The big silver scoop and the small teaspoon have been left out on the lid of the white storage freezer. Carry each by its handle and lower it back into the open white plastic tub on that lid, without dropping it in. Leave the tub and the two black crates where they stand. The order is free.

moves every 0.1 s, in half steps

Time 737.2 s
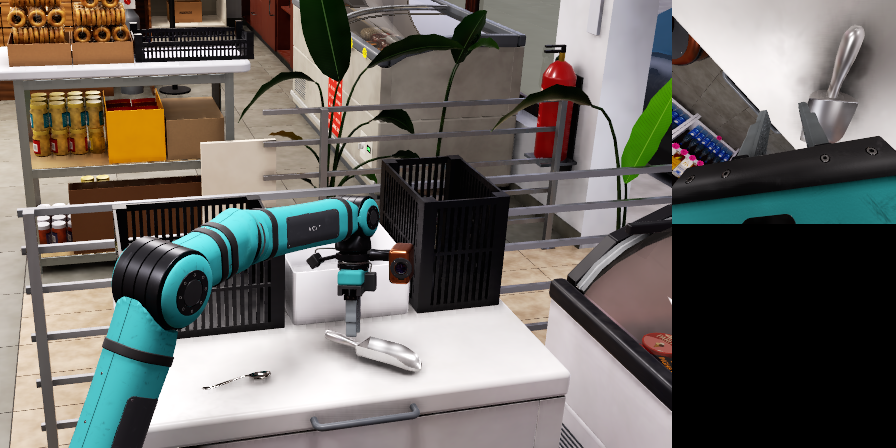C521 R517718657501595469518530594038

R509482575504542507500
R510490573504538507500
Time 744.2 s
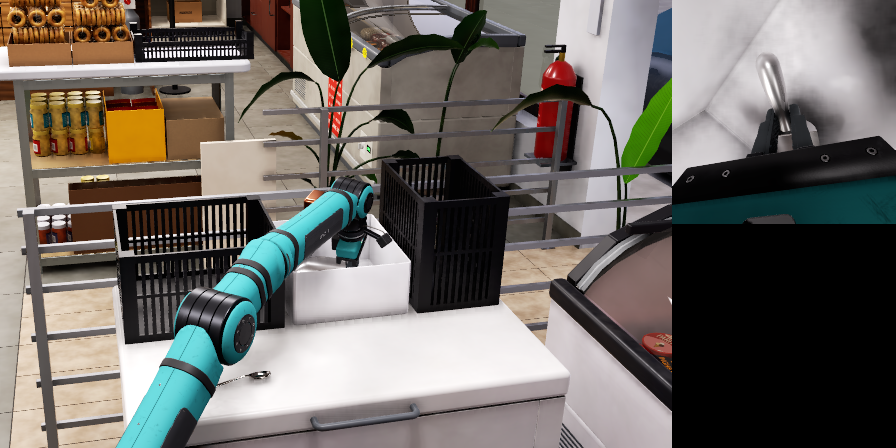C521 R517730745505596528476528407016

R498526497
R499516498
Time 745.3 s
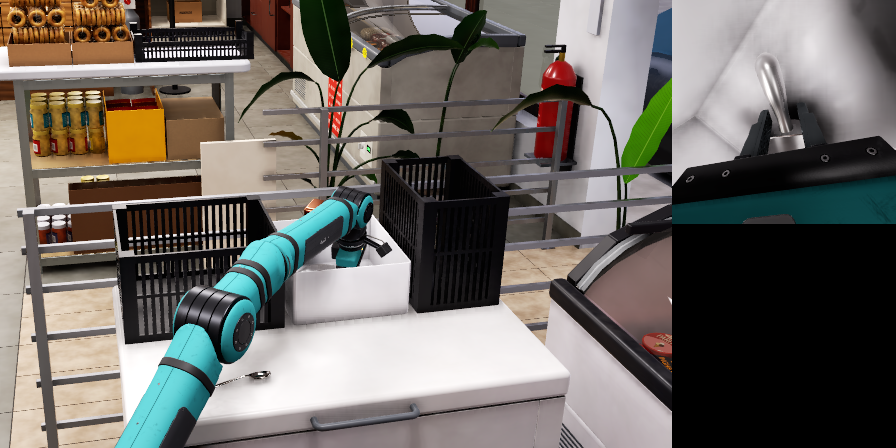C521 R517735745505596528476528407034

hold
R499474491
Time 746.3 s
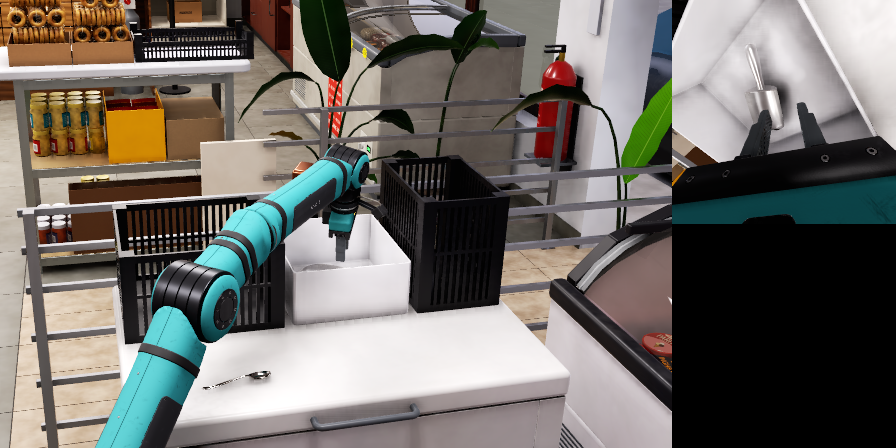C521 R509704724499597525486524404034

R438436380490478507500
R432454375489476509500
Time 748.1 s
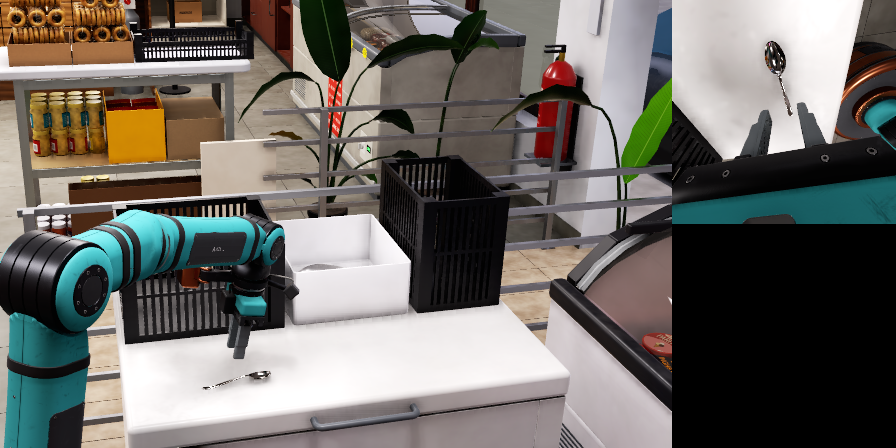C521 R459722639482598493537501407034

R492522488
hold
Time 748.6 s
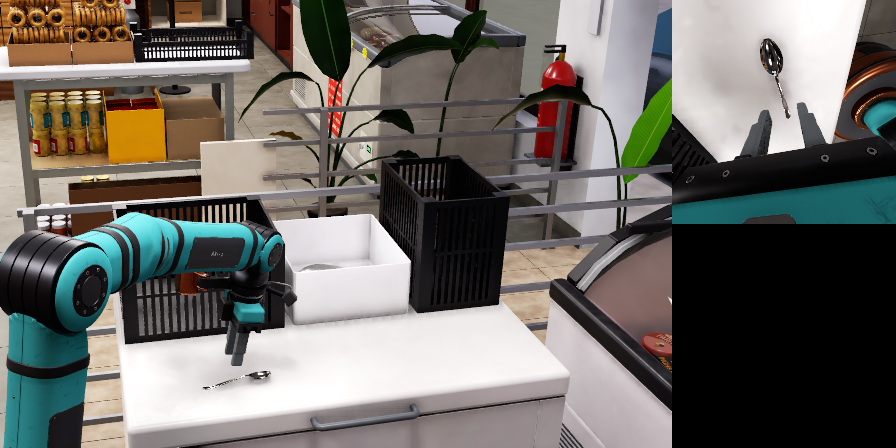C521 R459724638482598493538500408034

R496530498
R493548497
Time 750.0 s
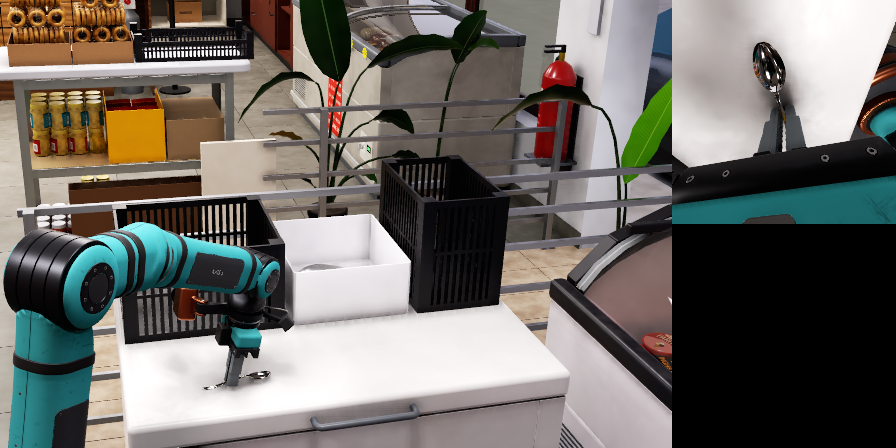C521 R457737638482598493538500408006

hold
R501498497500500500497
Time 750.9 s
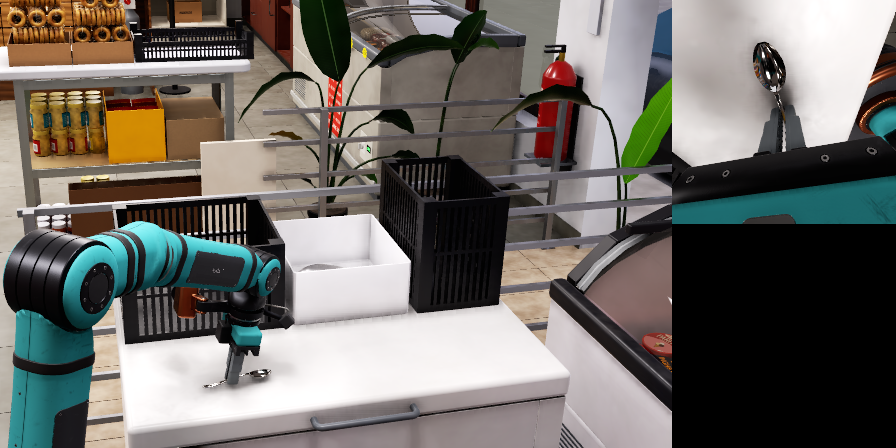C521 R458735638481598492538500408006

R537424545
R556422563500502500500
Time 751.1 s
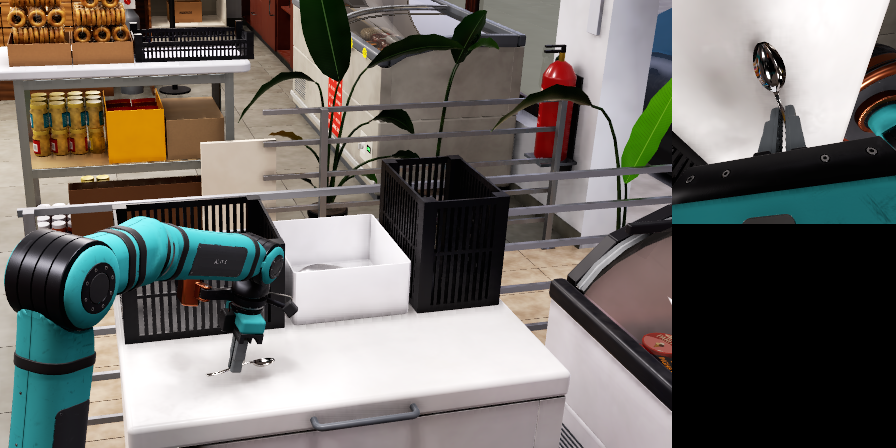C521 R460729641481598493538500408006

R568426575
R577432584
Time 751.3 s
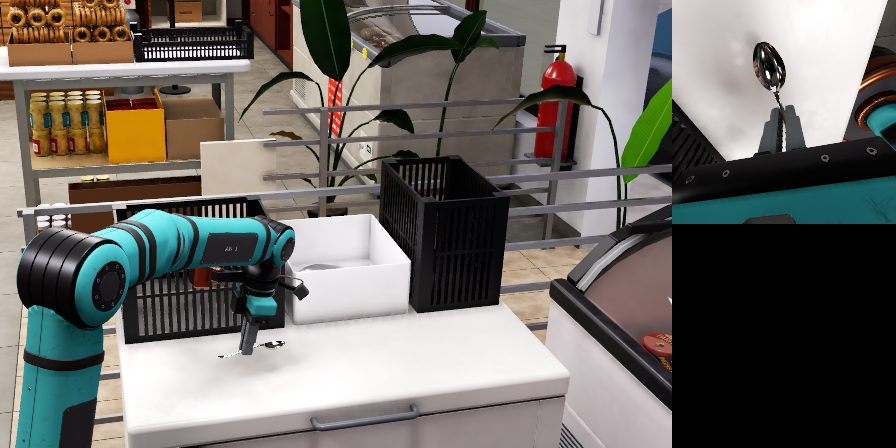C521 R465723647481598493537500407006

R581436586500502500500
R583440589
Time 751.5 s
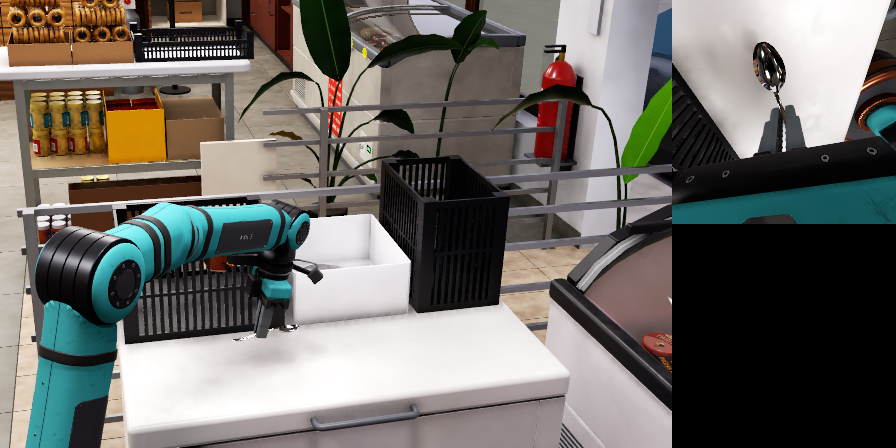C521 R472717655481598493537500407006

R584444591
R582446592501502497500
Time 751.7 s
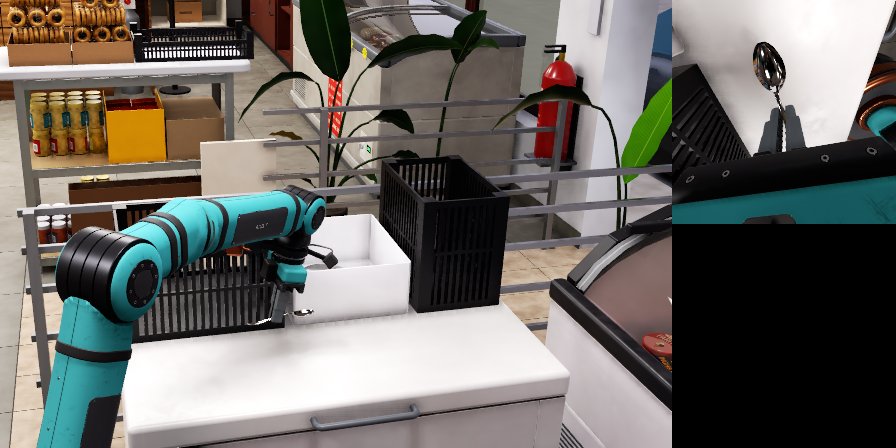C521 R479712662481598492537500407006

R580446596501504497500
R573446600
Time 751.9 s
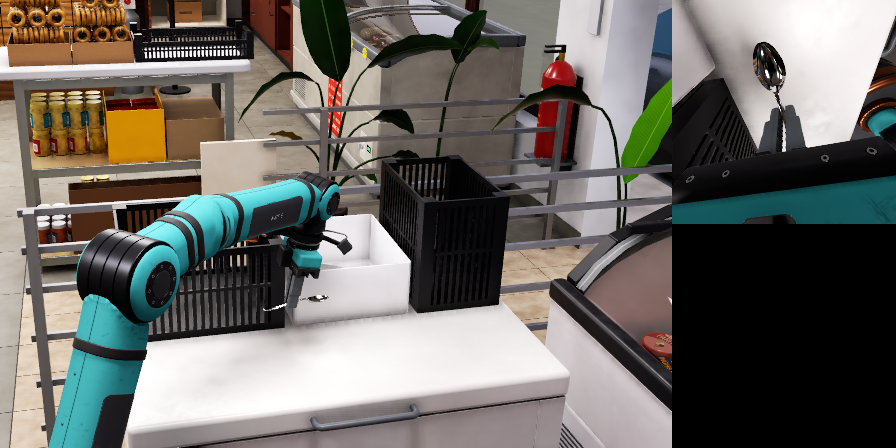C521 R486708670481598492536500407006

R568446603500504500500
R560448609500504500500
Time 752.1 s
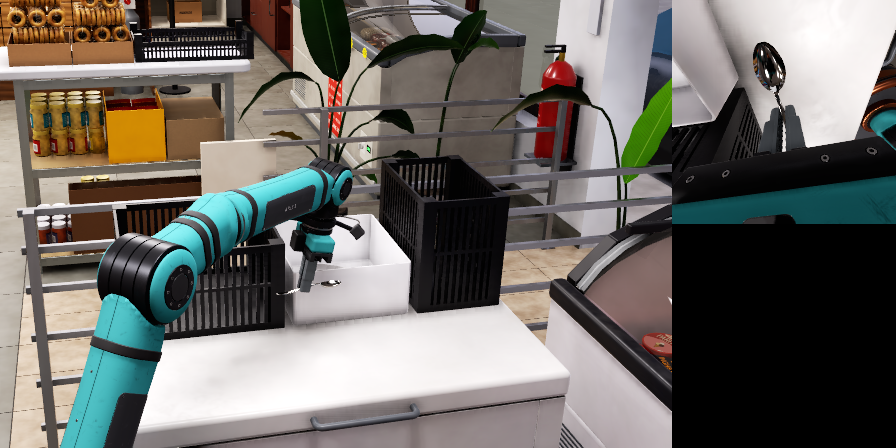C521 R492704679481598493535500406006

R551452613500506500500
R539464621502506499500
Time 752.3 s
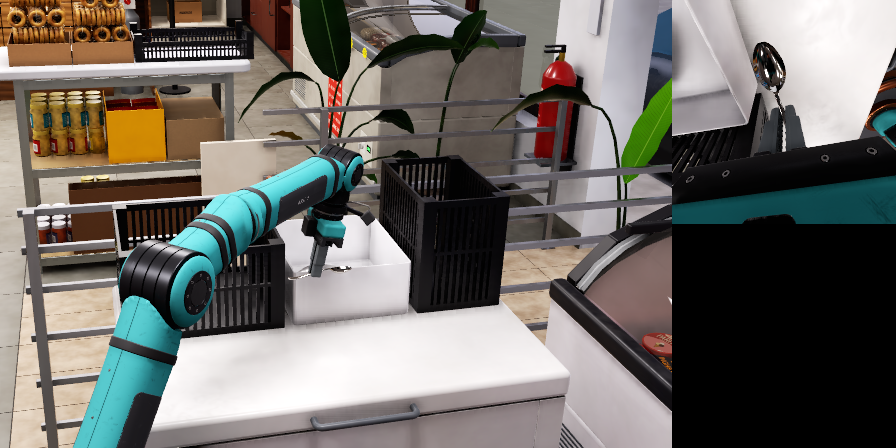C521 R497699688481598493533499406006

R527480624502506499500
R517508623502506499500
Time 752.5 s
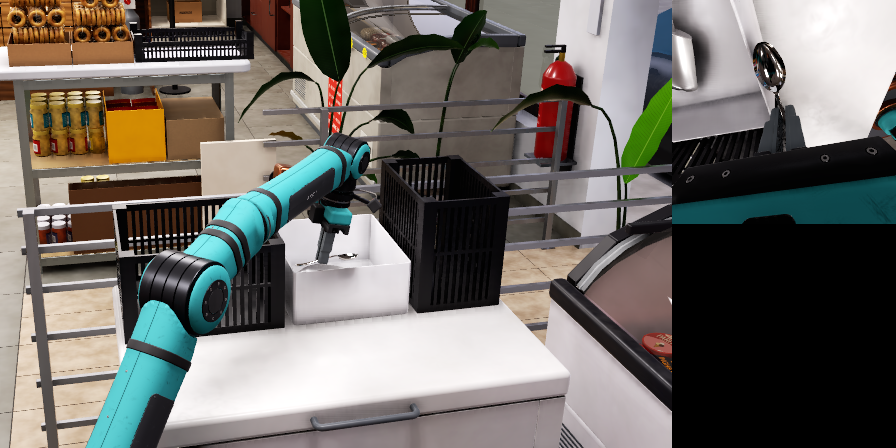C521 R500697699481598493532500405006

R511538615500506500500
R514570601
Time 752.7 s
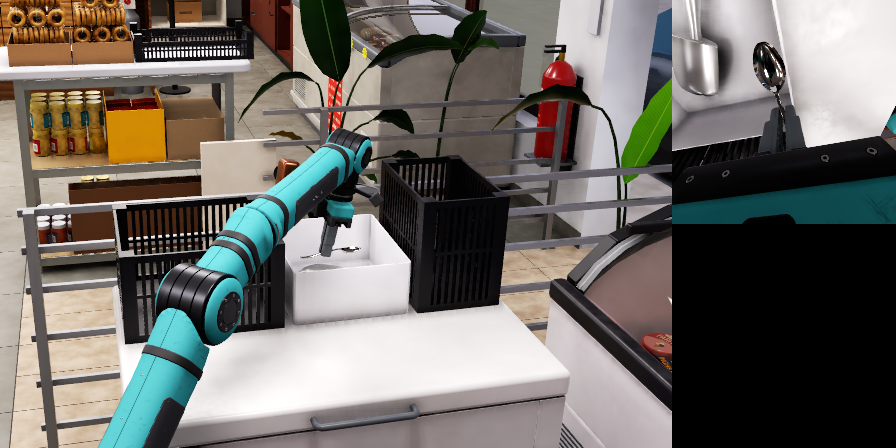C521 R501699709481598494530500405006

R521590587501504502500
R529602569
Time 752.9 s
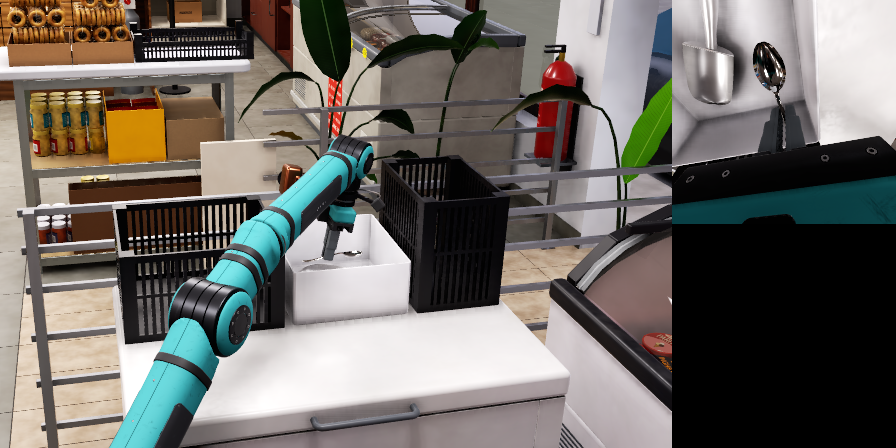C521 R502706717481598494529499404006

R531604554
R526590536500502500500
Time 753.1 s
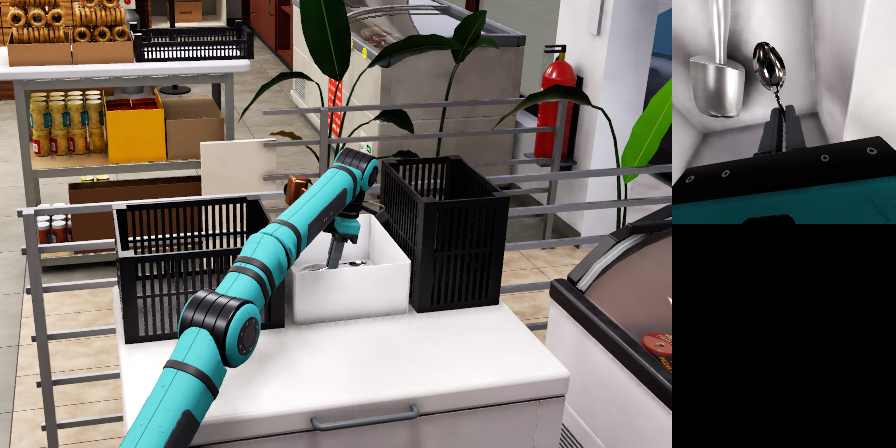C521 R505715723481598494528500404006

R519572521
R511542509
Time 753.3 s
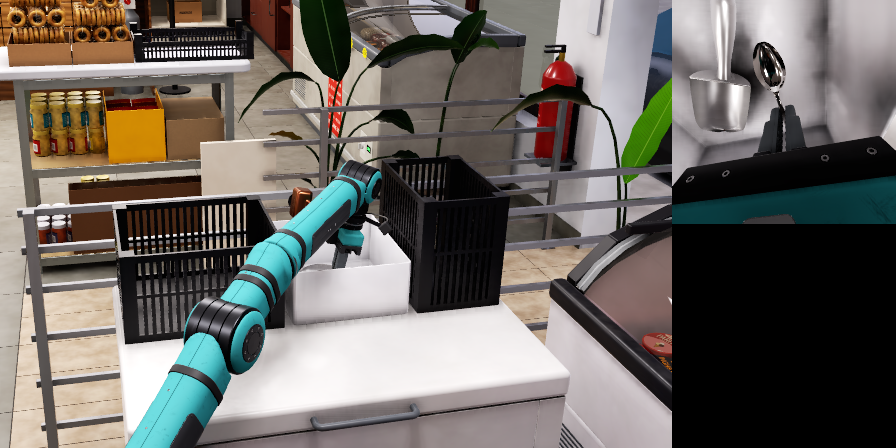C521 R507722725481598494528500404006

hold
hold
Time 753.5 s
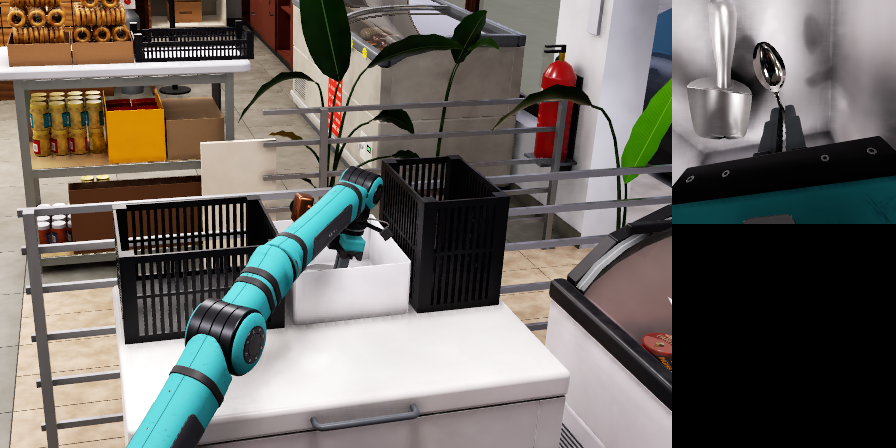C521 R508725726481598494528500404006

hold
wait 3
R499498496
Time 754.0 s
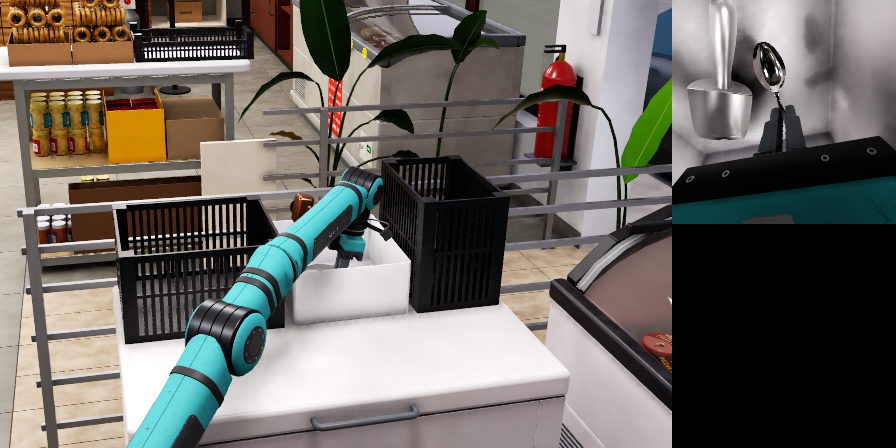C521 R508725726481598494528500404006

hold
hold
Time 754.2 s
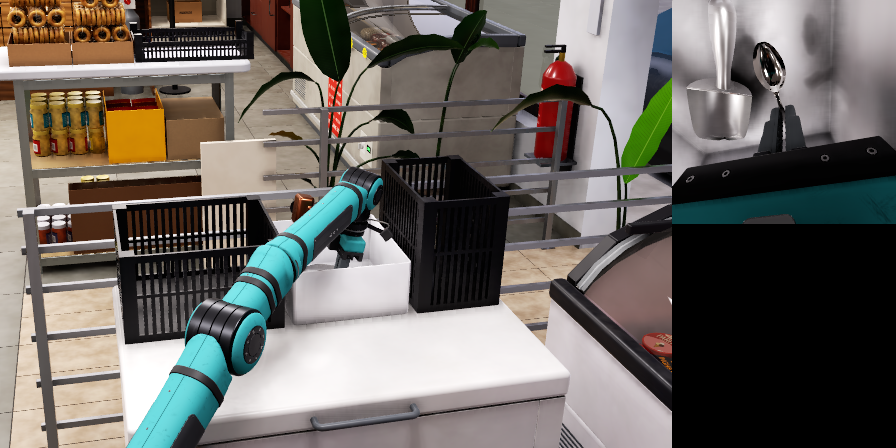C521 R508725726481598494528500404006

hold
R498514497
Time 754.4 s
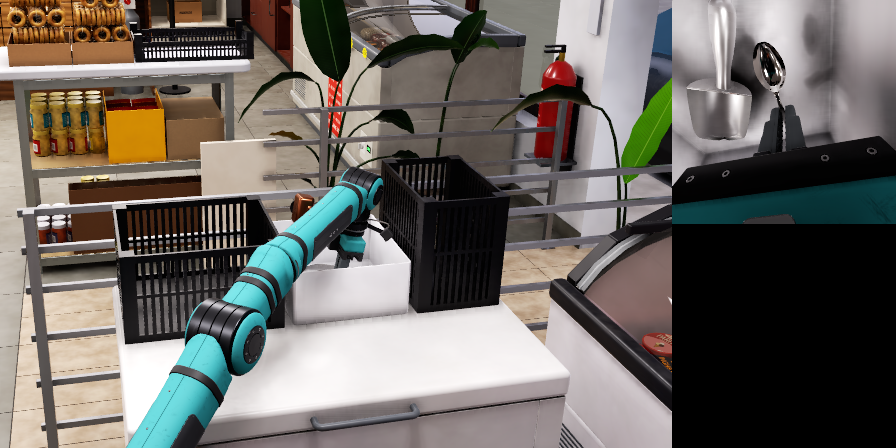C521 R508725726481598494528500404006

R498530497502500499500
R498544497
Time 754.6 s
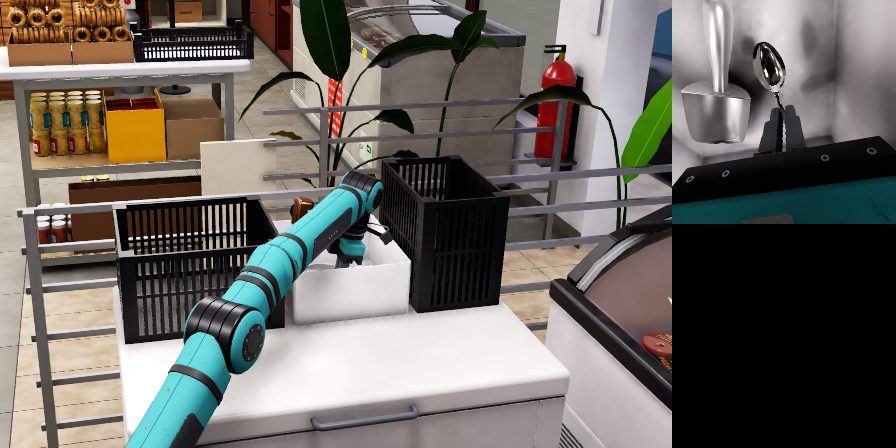C521 R508728726481598494528500404006

R499546498
R501538497
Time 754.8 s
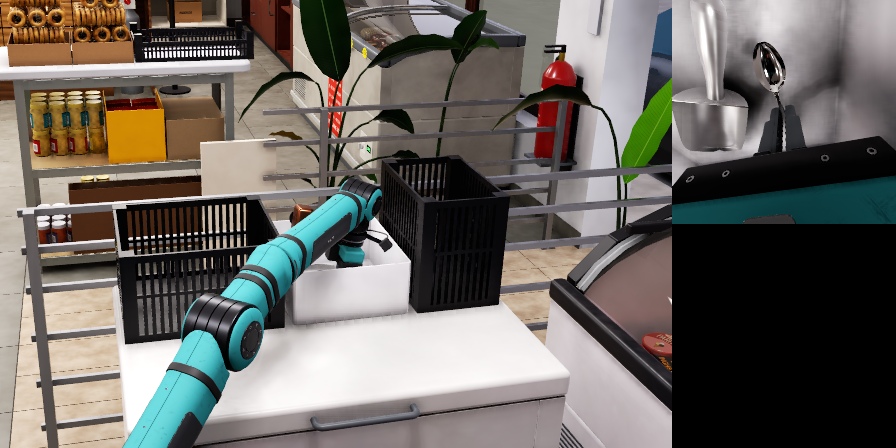C521 R508732726481598494528500404006

R501530497
R501518497
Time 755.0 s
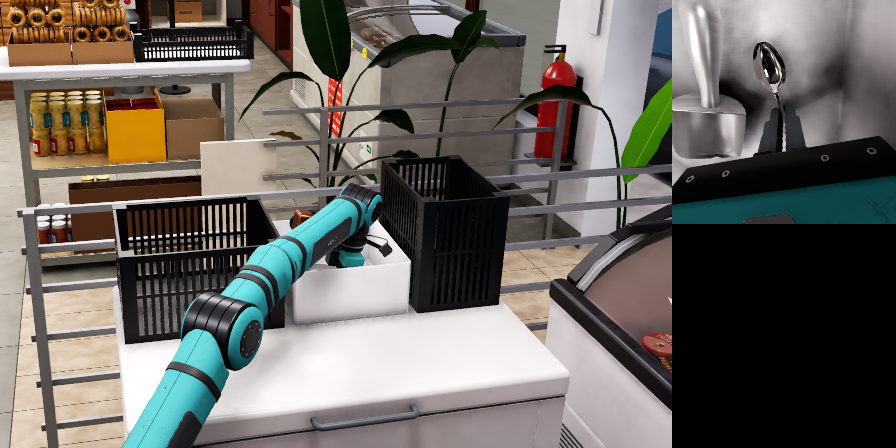C521 R508735726481598495528500404006

R498512497
hold
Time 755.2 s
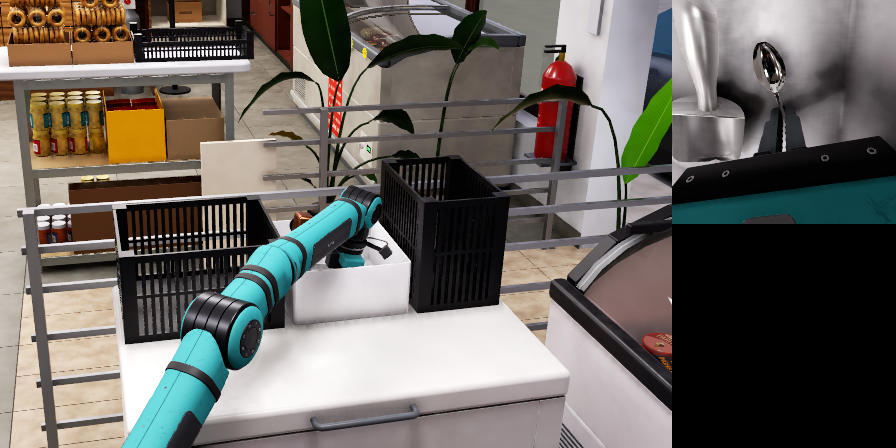C521 R508736725481598495528500404006

hold
hold
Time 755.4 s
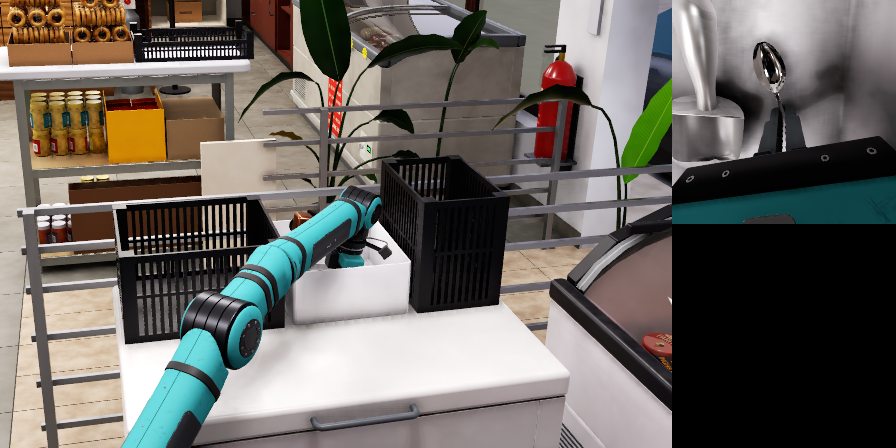C521 R508736725481598495528500404006

R499500498500500500518
hold
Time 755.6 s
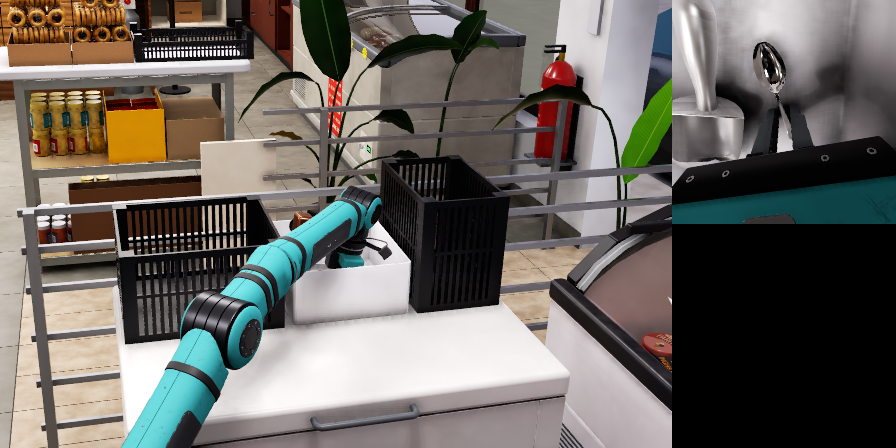C521 R508736725481598495528500404024

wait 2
R501494497
R501478497
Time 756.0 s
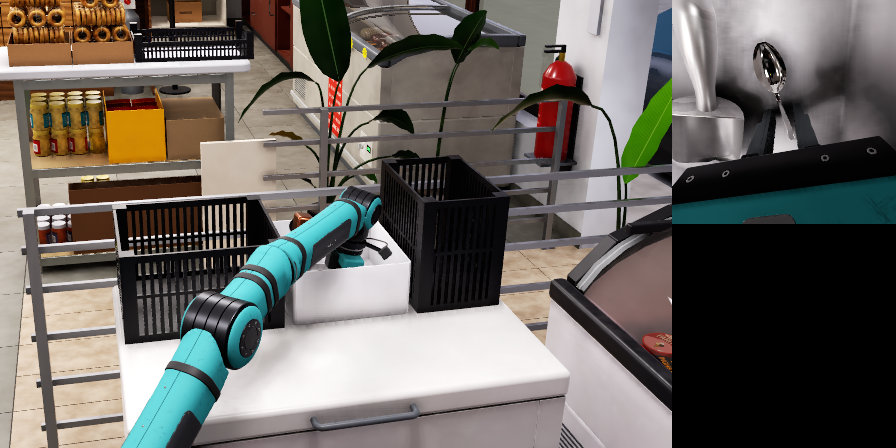C521 R508736725481598495528500404024

R498458494
R492426488
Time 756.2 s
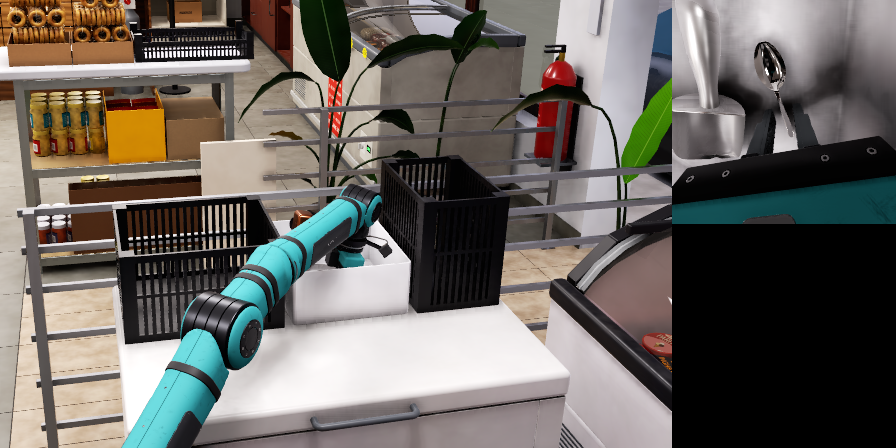C521 R508734725481598495528500404024

R487400480501500497500
R480382470
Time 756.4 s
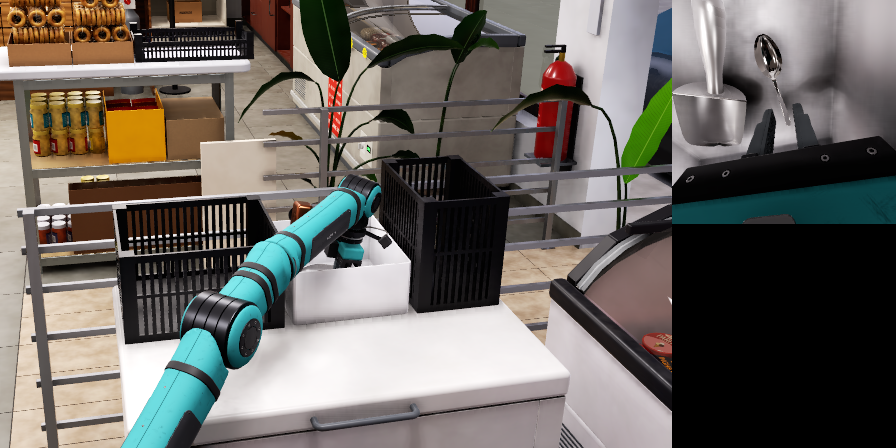C521 R507727724481598495528500404024

R476374461501500494500
R476376449
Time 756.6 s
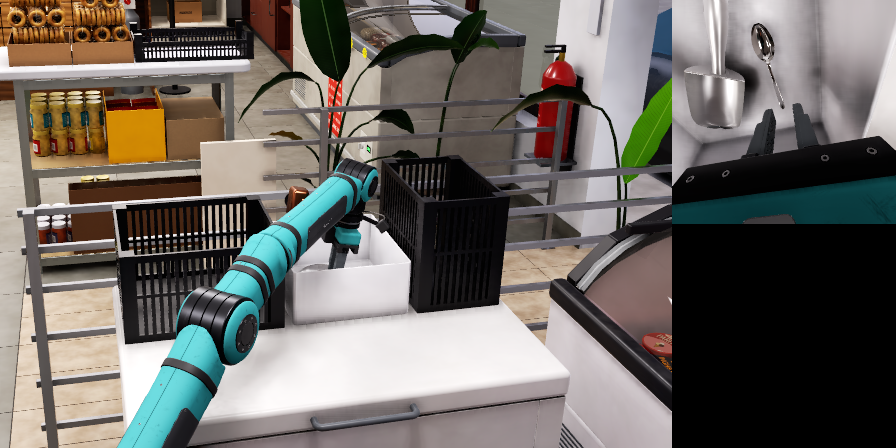C521 R505717721482598495528500404024

R475378440501500494500
R477386429501500494500
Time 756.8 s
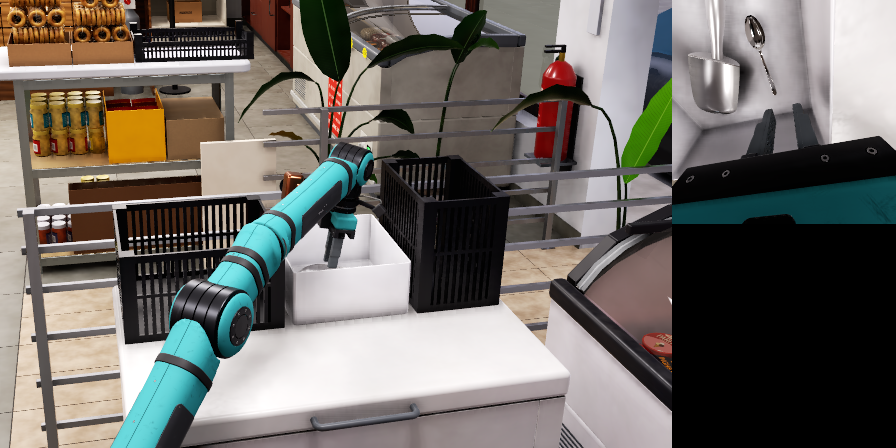C521 R503706717484599495528500404024

R476390420503500493500
R479396411503500493500
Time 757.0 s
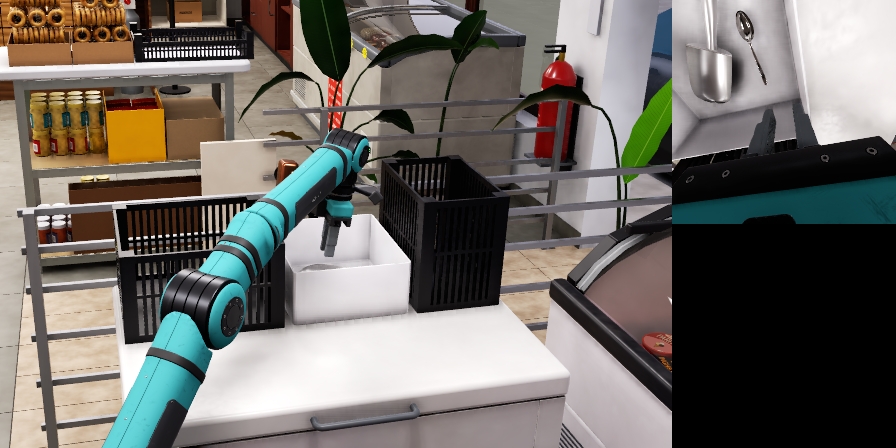C521 R501697711486599496528500404024

R480400405503500493540
R482408404501500494540
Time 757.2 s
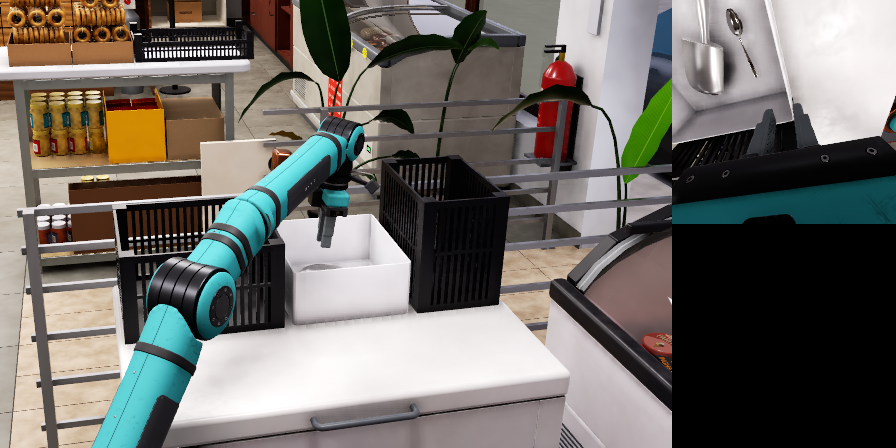C521 R500689703488599497527500404032

R483414408501500494540
R485428423499500496540
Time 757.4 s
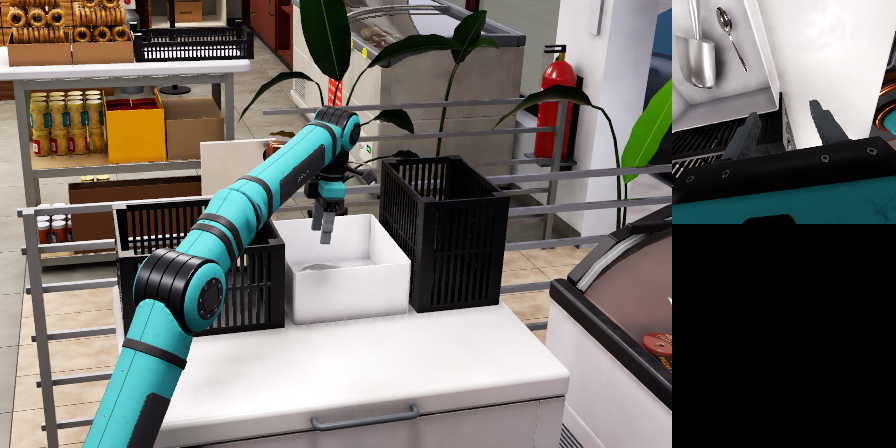C521 R498682695489599497528500404072

R490442442501500497538
R494464466
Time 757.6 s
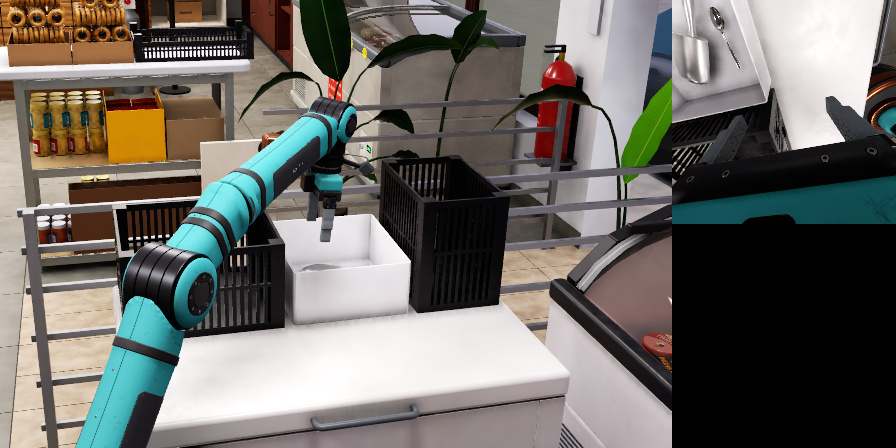C521 R497676690491600497528500404110

hold
hold
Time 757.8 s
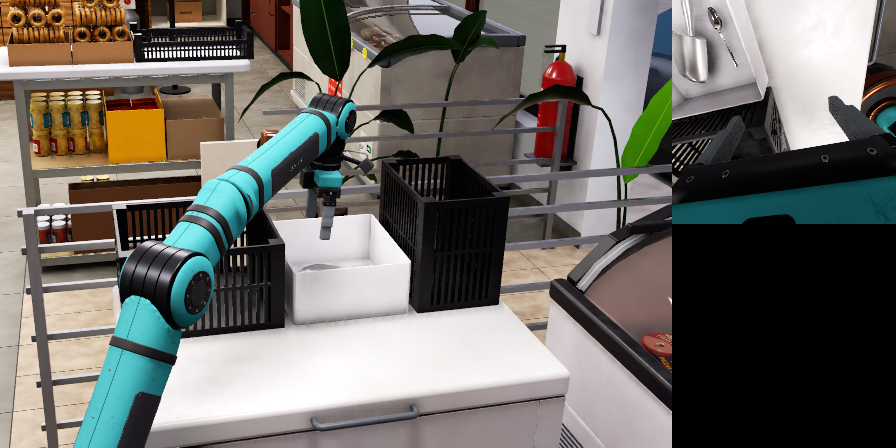C521 R497674688490600498528500404110

hold
hold
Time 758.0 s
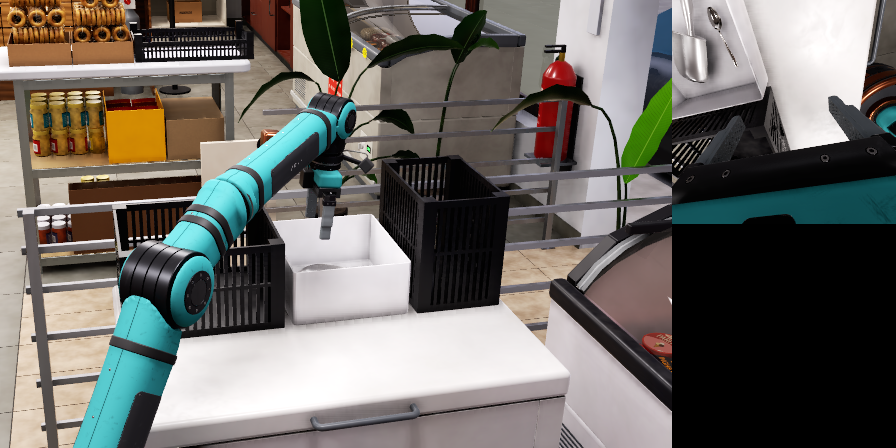C521 R497674688490600497528500404110

hold
hold
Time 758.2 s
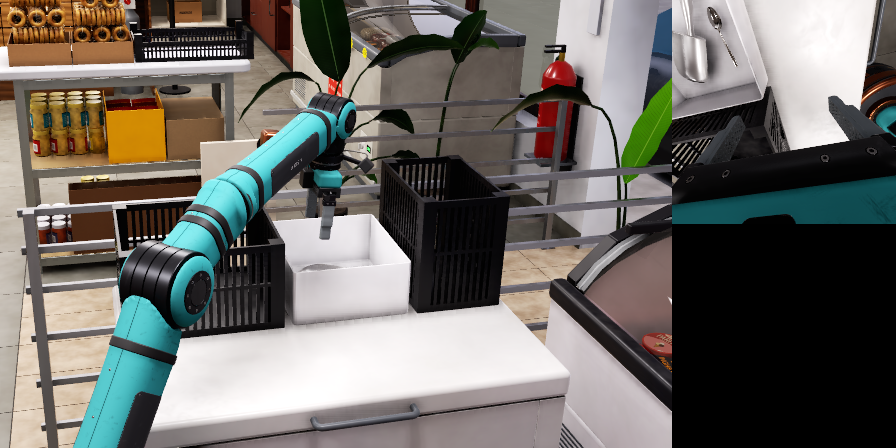C521 R497674688490600497528500404110

hold
hold
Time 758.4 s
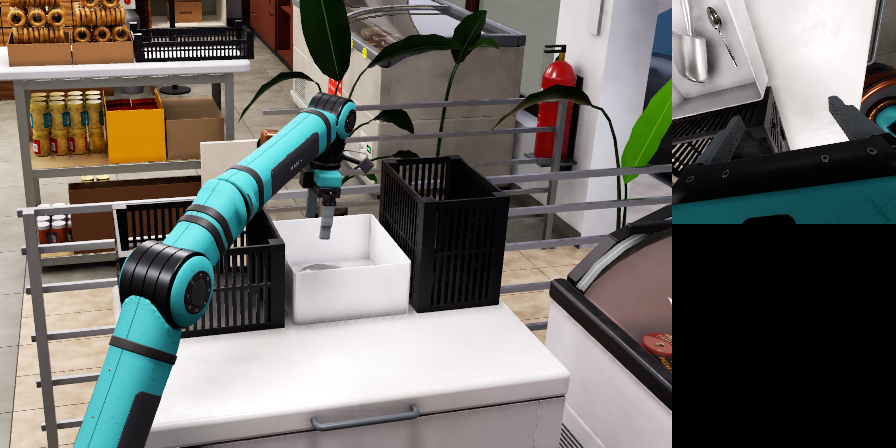C521 R497674688490600497528500404110

hold
hold
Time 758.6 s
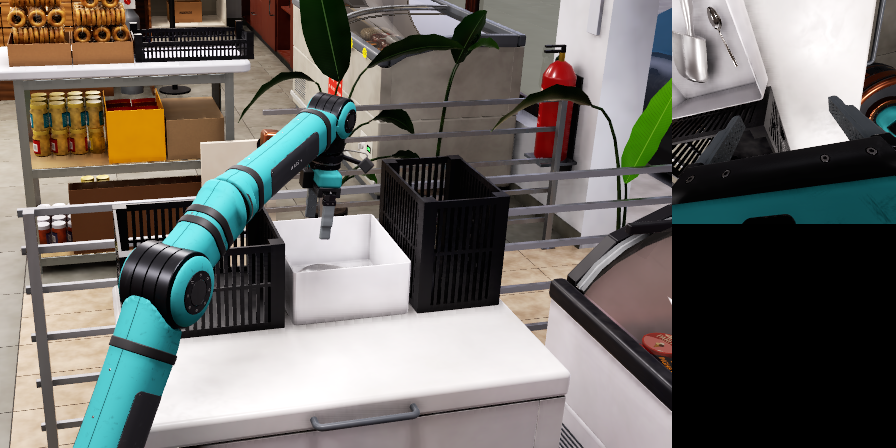C521 R497674688490600497528500404110

done
